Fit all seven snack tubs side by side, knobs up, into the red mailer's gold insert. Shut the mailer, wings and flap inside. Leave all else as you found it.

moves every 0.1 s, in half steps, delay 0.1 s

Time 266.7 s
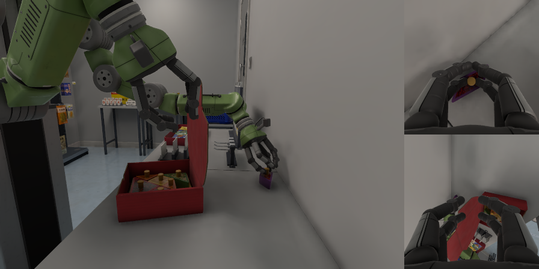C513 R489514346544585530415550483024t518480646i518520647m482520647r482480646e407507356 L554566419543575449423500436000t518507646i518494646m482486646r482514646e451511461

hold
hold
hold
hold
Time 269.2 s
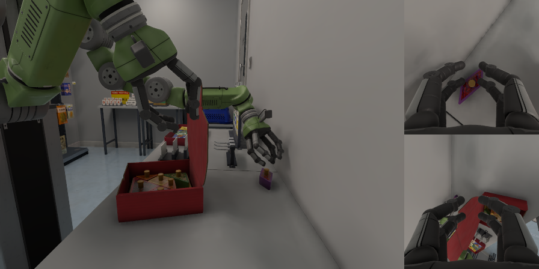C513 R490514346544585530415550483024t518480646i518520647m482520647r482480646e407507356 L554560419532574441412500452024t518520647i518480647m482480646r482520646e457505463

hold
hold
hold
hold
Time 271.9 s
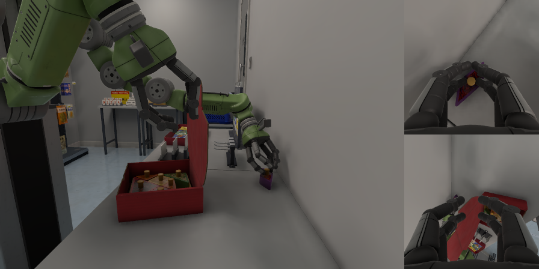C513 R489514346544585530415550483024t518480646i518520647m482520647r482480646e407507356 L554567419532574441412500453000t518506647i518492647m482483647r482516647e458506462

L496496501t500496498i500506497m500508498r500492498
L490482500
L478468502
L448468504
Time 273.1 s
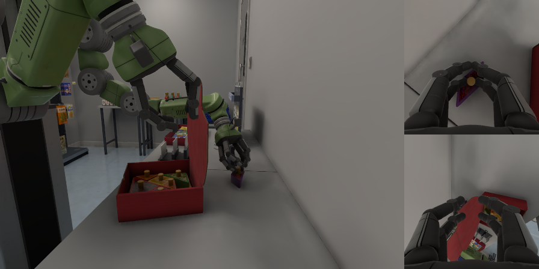C513 R490514346544585530415550483024t518480646i518520647m482520647r482480646e407507356 L531567421532574441412500453000t518506647i518493647m482486647r482514647e433519465

hold
Lt500498499i500504498
Lt500498498
hold
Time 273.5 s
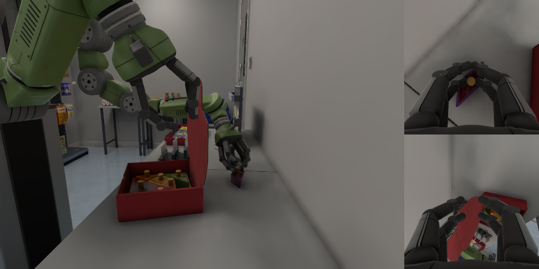C513 R489514346544585530415550483024t518480646i518520647m482520647r482480646e407507356 L530567421532574441412500452000t518506647i518493646m482486647r482514647e433519465

Lt500499499i500502499m500505498r500495498
Lt500505500i500495500m500501499r500499499
Lt500512501i500488501m500496500r500504500
Lt500514501i500486501m500495500r500506500
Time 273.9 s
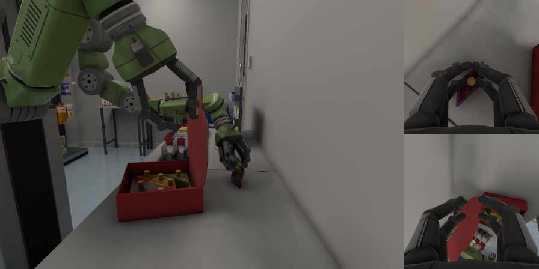C513 R490514346544585530415550483024t518480646i518520647m482520647r482480646e407507356 L530567421532574441412500452001t518509646i518492646m482485647r482514647e433519465

Lm500495500r500506500
Lt500504500r500504500
Li500498500m500499500
hold
L498490500t500499500i500501500
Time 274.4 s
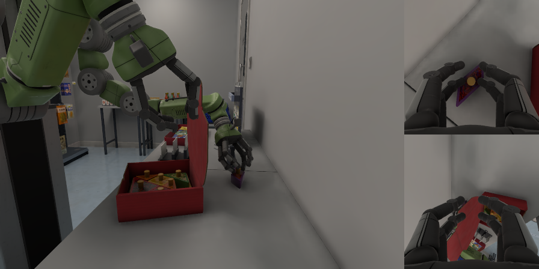C513 R489514346544585530415550483024t518480646i518520647m482520647r482480646e407507356 L530567421532574441412500452026t518521647i518479647m482480647r482520647e433519465

L498474500
L495462507496496499500
L489458518491492494500
L489462518488488492500
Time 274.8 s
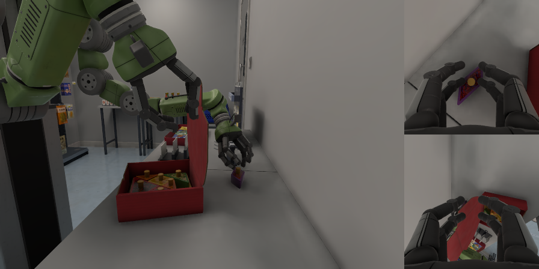C513 R489514346544585530415550483024t518480646i518520647m482520647r482480646e407507356 L530562421533573441413500452024t518520647i518480647m482480647r482521647e433518465

L496472503488488492500
L502490489491488496500
L502512487493490497500
L503518493
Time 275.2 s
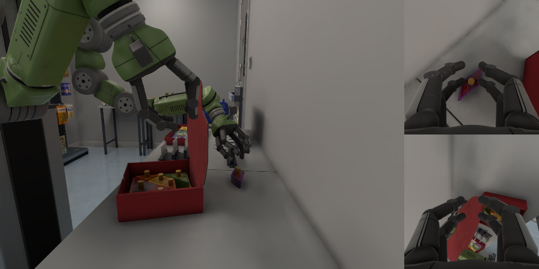C513 R489514346544585530415550483024t518480646i518520647m482520647r482480646e407507356 L530557422541567438417500444024t518520647i518480647m482480647r482521647e427520466

L500512498498496498500
L498502500
L496498501500500500500
hold
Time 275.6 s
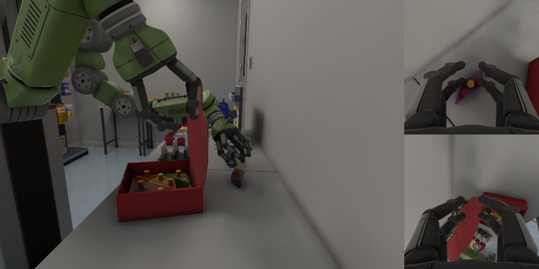C513 R490514346544585530415550483024t518480646i518520647m482520647r482480646e407507356 L530559421544565439419500441024t518520647i518480647m482480647r482521647e425521466

hold
L500516502
L500530502
L500534502
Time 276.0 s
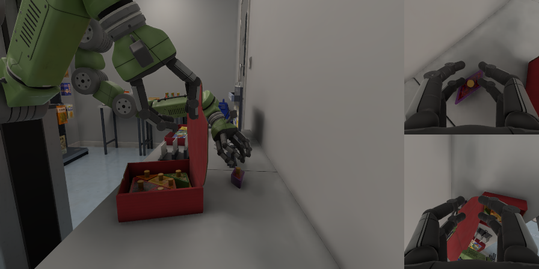C513 R489514346544585530415550483024t518480646i518520647m482520647r482480646e407507356 L530560421544566439419500442024t518520647i518480647m482480647r482521647e426521466

L500526502
L498516500
L498506500
hold
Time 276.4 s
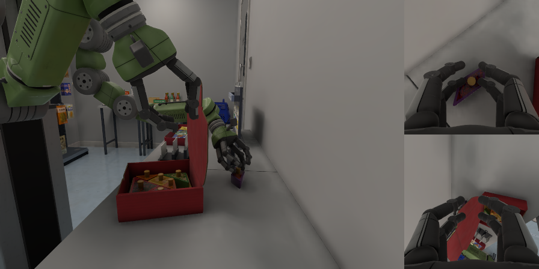C513 R489514346544585530415550483024t518480646i518520647m482520647r482480646e407507356 L531566421544566439419500442024t518520647i518480647m482480647r482521647e426523466

hold
Lt500497500i500504500m500503500r500496500
Lt500495500i500506500m500505500r500494500
Lt500495500i500506500m500505500
Lt500495500i500506500m500506500r500494500
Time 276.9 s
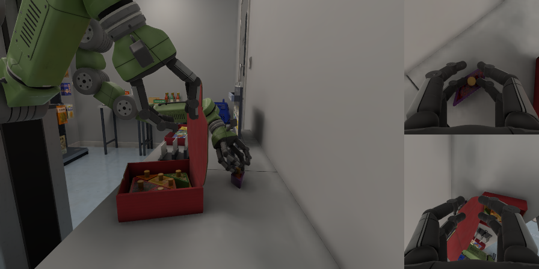C513 R489514346544585530415550483024t518480646i518520647m482520647r482480646e407507356 L531566421544566439419500442019t518517647i518483647m482482647r482518647e426523466

Lt500495500i500506500m500506500r500494500
Lt500495500i500506500m500501500r500499500
Lt500495500i500507499r500499499
Lt500495500i500507499m500500499
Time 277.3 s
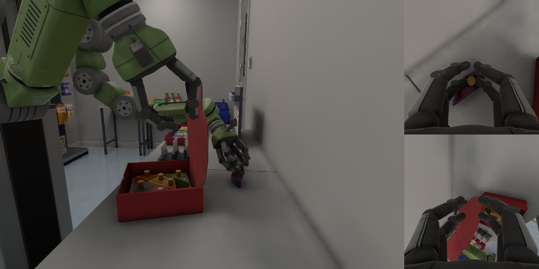C513 R489514346544585530415550483024t518480646i518520647m482520647r482480646e407507356 L531566421544566439419500442004t518510647i518490647m482485648r482515648e426523466

Lt500495500
Lt500498499i500504498m500507498r500493498
L496496501t500498498m500508498r500492498
L494484499500508500500
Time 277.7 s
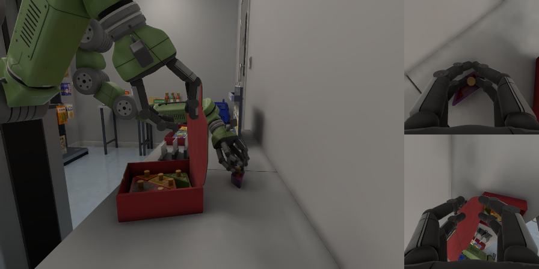C513 R489514346544585530415550483024t518480646i518520647m482520647r482480646e407507356 L531567421544566439419500442000t518507647i518494647m482485647r482514647e426523466

L489468494500516500500i500504498
L468462482500532500500
L445470468500546500500m500507497
L440480465500554500500
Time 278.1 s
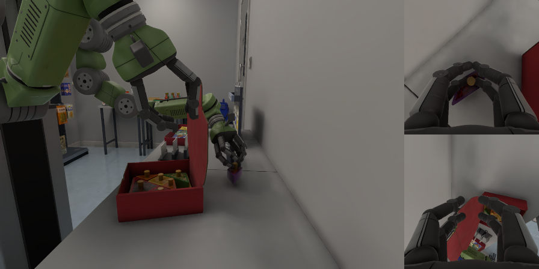C513 R489514346544585530415550483024t518480646i518520647m482520647r482480646e407507356 L526561419533566432410500456000t518508646i518494646m482486647r482513647e427521466

L444492466500556500500
L446506466500556500500
L447522468500552500500
L458532476498536500500
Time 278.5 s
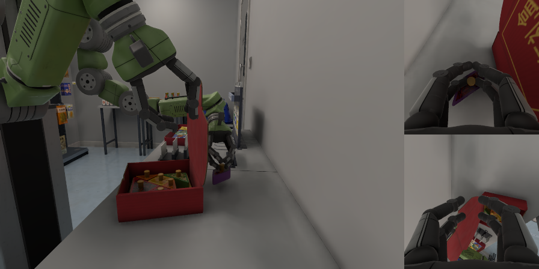C513 R489514346544585530415550483024t518480646i518520647m482520647r482480646e407507356 L513561411505566425400500493000t518508646i518495646m482486647r482514647e432518465

L475532487498520502500
L489520496
hold
hold
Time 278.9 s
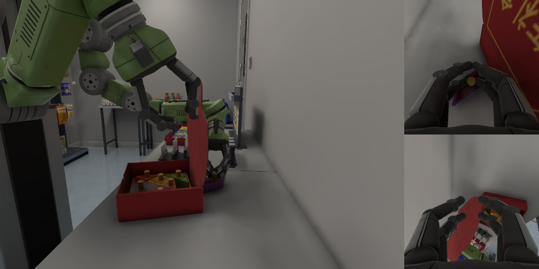C513 R489514346544585530415550483024t518480646i518520647m482520647r482480646e407507356 L509566408495565424400499506000t518508646i518495646m482486647r482514647e435518464

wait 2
Lt500499499i500502499m500505498r500495498
Lt500504500i500495500m500501499r500499499
Lt500510500i500488500m500496499r500505499
Lt500511501i500486501m500494500r500506500
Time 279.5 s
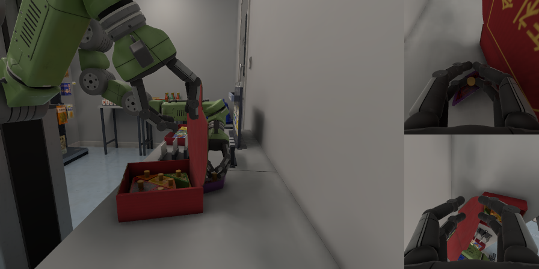C513 R489514346544585530415550483024t518480646i518520647m482520647r482480646e407507356 L509566408495565425400499506001t518510646i518493646m482485647r482514647e435518464

Lm500494500r500506500
Lt500504500r500504500
Lm500499500r500502500
Li500499500
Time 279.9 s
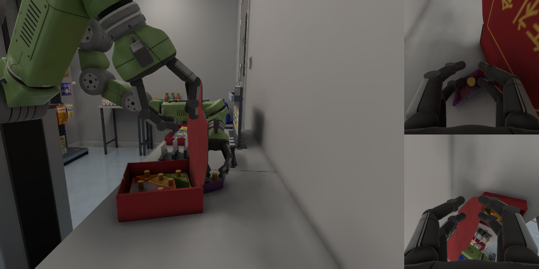C513 R489514346544585530415550483024t518480646i518520647m482520647r482480646e407507356 L509566408495565425400499506023t518520646i518480647m482479647r482520647e435518464

L498488500
L498470502
L501456504500500498500
L504454509498498498500
L501470506498496500500
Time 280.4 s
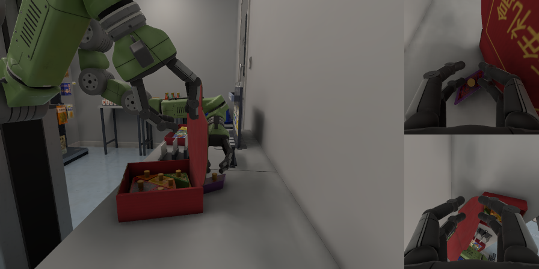C513 R489514346544585530415550483024t518480646i518520647m482520647r482480646e407507356 L509561409495565425400500506024t518520646i518480647m482480647r482520647e435517464

L495498497502496500500
L492512491
hold
hold
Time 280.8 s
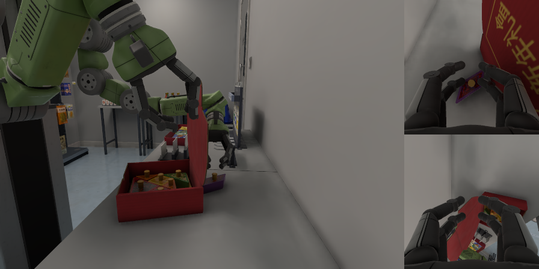C513 R489514346544585530415550483024t518480646i518520647m482520647r482480646e407507356 L509559409497566425400500504024t518520646i518480647m482480647r482520647e434517464

hold
L496514503
L496528503
L498534500
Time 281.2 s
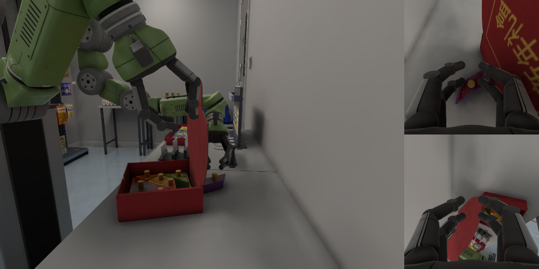C513 R489514346544585530415550483024t518480646i518520647m482520647r482480646e407507356 L509560409497566425400500504024t518520646i518480647m482480647r482520647e434517464

L500530500
L498518500
hold
hold
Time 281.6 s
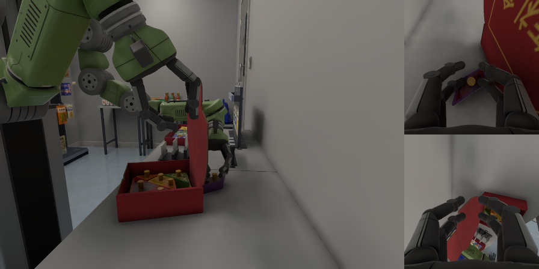C513 R489514346544585530415550483024t518480646i518520647m482520647r482480646e407507356 L509566409497566425400500504024t518520646i518480647m482480647r482520647e434519464

hold
Lt500498500i500503500m500503500r500497500
Lt500496500i500505500m500505500r500495500
Lt500496500i500505500r500495500
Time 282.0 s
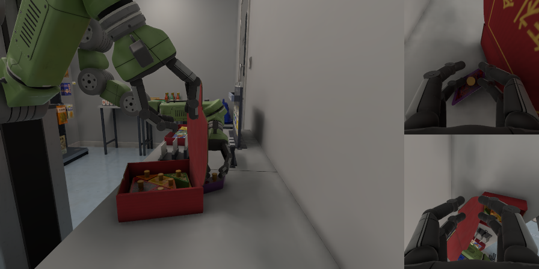C513 R489514346544585530415550483024t518480646i518520647m482520647r482480646e407507356 L509566409497566425400500504022t518519646i518481647m482481647r482519647e434519464

Lt500496500i500506500m500505500r500494500
Lt500496500i500506500m500505500r500494500
Lt500496500i500506500m500505500r500494500
Lt500496501i500506500m500500499r500500499
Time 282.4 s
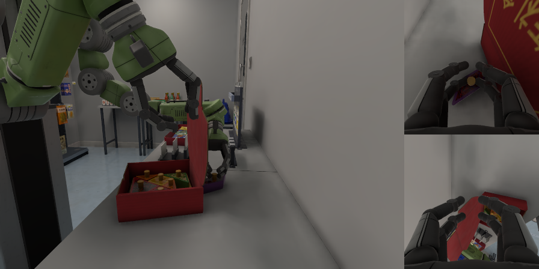C513 R489514346544585530415550483024t518480646i518520647m482520647r482480646e407507356 L509566409497566425400500504010t518514646i518488647m482485647r482514647e434519464

Lt500496500i500506500m500500499r500500499
Lt500495500i500506500
Lt500494500
Lt500495500
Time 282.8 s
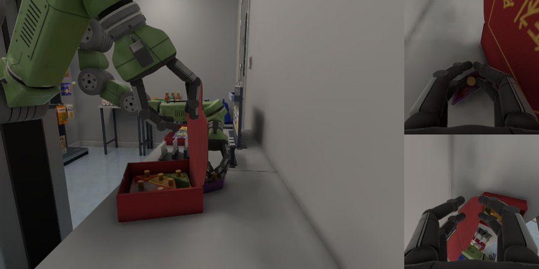C513 R489514346544585530415550483024t518480646i518520647m482520647r482480646e407507356 L509567409497566425400500504000t518509647i518494647m482484647r482515647e434519464

Lt500498498i500505497m500504498r500495498
L500496502500498500500t500498498i500507497m500506498r500494498
L503482504500494500500t500496498i500509497m500507498r500492498
L509468506500486500500
L526464517500472500500i500507497
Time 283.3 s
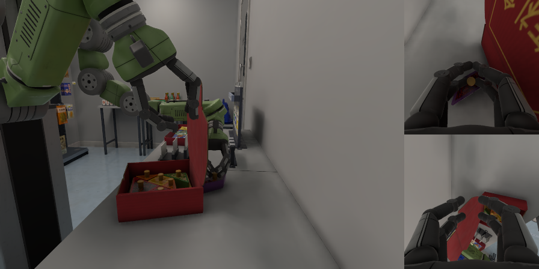C513 R489514346544585530415550483024t518480646i518520647m482520647r482480646e407507356 L509565409499566425400500502000t518508647i518495647m482485646r482514646e433519464

L540470529500458500500
L554480534500448500500
L558492537500446498500t500496498i500506497
L558510537500448498500t500497498
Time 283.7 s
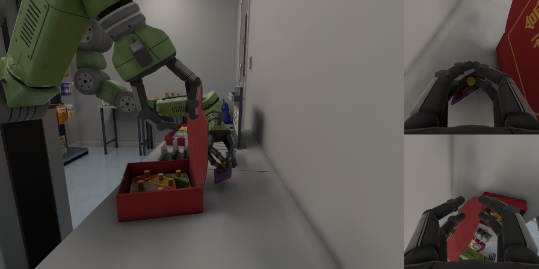C513 R489514346544585530415550483024t518480646i518520647m482520647r482480646e407507356 L518560414519566427403500475000t518508647i518496647m482485646r482513647e429519465

L554522534500452500500
L535532524500464500500
L516532511502478498500i500505497
L503522504502490498500
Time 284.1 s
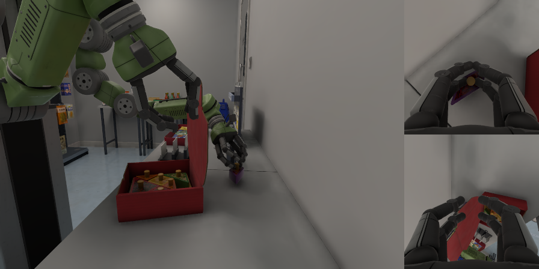C513 R489514346544585530415550483024t518480646i518520647m482520647r482480646e407507356 L529563421541566437416499445000t518508647i518496647m482485646r482513647e427521466

hold
Li500505498
hold
Lt500497499
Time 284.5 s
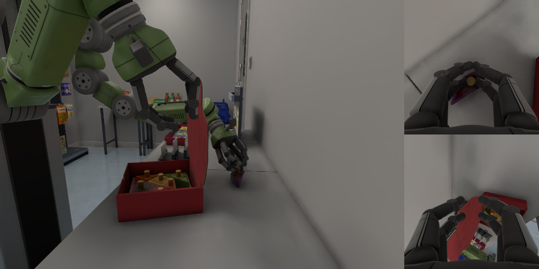C513 R489514346544585530415550483024t518480646i518520647m482520647r482480646e407507356 L530566421544566439419501442000t518508646i518495646m482485646r482513647e425522466

hold
hold
Lt500498498i500504498
Lt500502499i500499499m500504499r500497498
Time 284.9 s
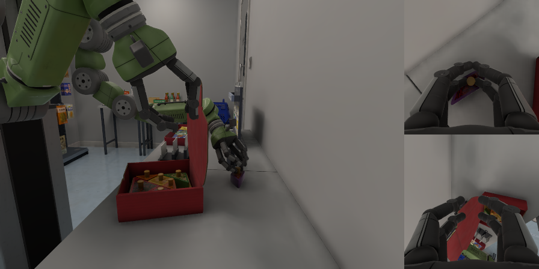C513 R489514346544585530415550483024t518480646i518520647m482520647r482480646e407507356 L530566421544566439419501442000t518508646i518495647m482485646r482513647e425522466

Lt500509500i500490500m500499500r500503499
Lt500513501i500483501m500495500r500507500
Li500485501m500495500r500507500
Lt500506500m500495500r500506500
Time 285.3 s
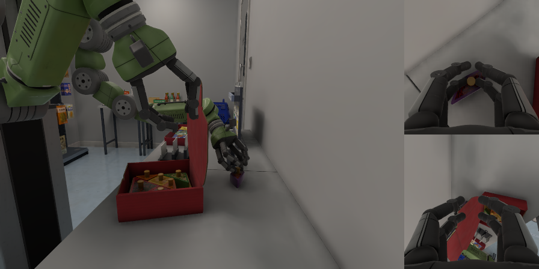C513 R489514346544585530415550483024t518480646i518520647m482520647r482480646e407507356 L530566421544566439419501442012t518516646i518488647m482484647r482516646e425522466

L498500500t500501500m500498500r500502500
hold
L498496500
L498482500i500501500
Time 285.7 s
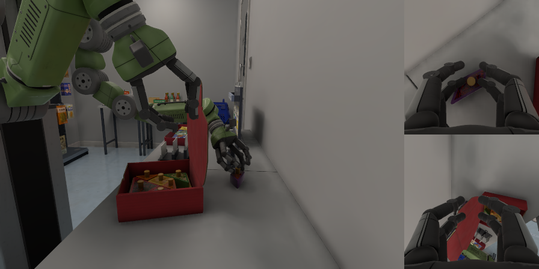C513 R489514346544585530415550483024t518480646i518520647m482520647r482480646e407507356 L530566421544566439419501442026t518521647i518479647m482480647r482521647e425522466

L498470500t500499500
L498466500
L498472502
L498482502498500500500
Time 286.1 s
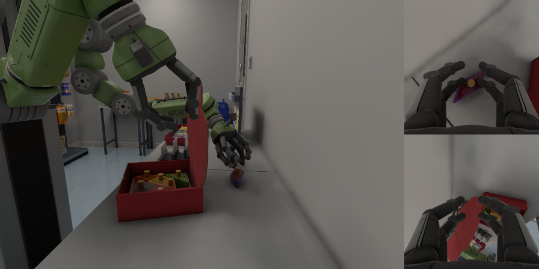C513 R489514346544585530415550483024t518480646i518520647m482520647r482480646e407507356 L530561421544566439419501442025t518520647i518480647m482480647r482520647e425521466

hold
hold
hold
L498498500500506500500
L500496500500510500500
